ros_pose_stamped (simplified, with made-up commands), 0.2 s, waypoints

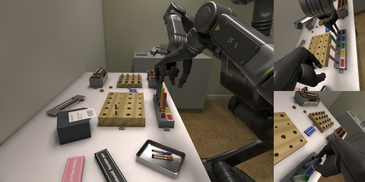R 412 -106 141, 1 0 -100, 36 -93 0, 2, tips 15 34 124, 16 59 126, 7 45 63, -10 43 56, -22 41 51. L 388 134 222, 0 0 -100, -58 81 0, 6, tips 15 -32 125, 15 -61 125, 7 -44 75, -9 -41 66, -21 -39 60. Base. Camera 522 641 402, 1 -92 -39, -100 -1 1
right_pose: {position: {x: 0.4118, y: -0.1059, z: 0.1408}, orientation: {x: 0.983, y: 0.186, z: 0.004, w: 0.000}}
right_gripper: {position: 0.0025}
right_thumb: {thumb_x: 0.0149, thumb_y: 0.0344, thumb_z: 0.1242}
right_index: {index_x: 0.0163, index_y: 0.0588, index_z: 0.1256}
right_middle: {middle_x: 0.0069, middle_y: 0.0450, middle_z: 0.0628}
right_ring: {ring_x: -0.0100, ring_y: 0.0429, ring_z: 0.0559}
right_little: {little_x: -0.0217, little_y: 0.0414, little_z: 0.0511}
left_pose: {position: {x: 0.3881, y: 0.1342, z: 0.2224}, orientation: {x: -0.305, y: 0.952, z: 0.001, w: 0.000}}
left_gripper: {position: 0.0056}
left_thumb: {thumb_x: 0.0150, thumb_y: -0.0318, thumb_z: 0.1245}
left_index: {index_x: 0.0155, index_y: -0.0612, index_z: 0.1250}
left_middle: {middle_x: 0.0065, middle_y: -0.0436, middle_z: 0.0745}
left_ring: {ring_x: -0.0095, ring_y: -0.0405, ring_z: 0.0659}
left_little: {little_x: -0.0210, little_y: -0.0390, little_z: 0.0597}
base: {forward: 0.0000, left: 0.0000, turn_left: 0.000}

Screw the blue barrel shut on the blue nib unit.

right_pose: {position: {x: 0.4116, y: -0.1046, z: 0.1412}, orientation: {x: 0.991, y: 0.135, z: 0.000, w: 0.002}}
right_gripper: {position: 0.0019}
right_thumb: {thumb_x: 0.0149, thumb_y: 0.0334, thumb_z: 0.1242}
right_index: {index_x: 0.0163, index_y: 0.0598, index_z: 0.1257}
right_middle: {middle_x: 0.0068, middle_y: 0.0450, middle_z: 0.0627}
right_ring: {ring_x: -0.0101, ring_y: 0.0431, ring_z: 0.0557}
right_little: {little_x: -0.0210, little_y: 0.0406, little_z: 0.0519}
left_pose: {position: {x: 0.3881, y: 0.1346, z: 0.2228}, orientation: {x: -0.305, y: 0.952, z: 0.000, w: 0.000}}
left_thumb: {thumb_x: 0.0149, thumb_y: -0.0320, thumb_z: 0.1242}
left_index: {index_x: 0.0153, index_y: -0.0616, index_z: 0.1250}
left_middle: {middle_x: 0.0057, middle_y: -0.0436, middle_z: 0.0738}
left_ring: {ring_x: -0.0095, ring_y: -0.0407, ring_z: 0.0659}
left_little: {little_x: -0.0208, little_y: -0.0389, little_z: 0.0598}
base: {forward: 0.0000, left: -0.0001, turn_left: 0.000}
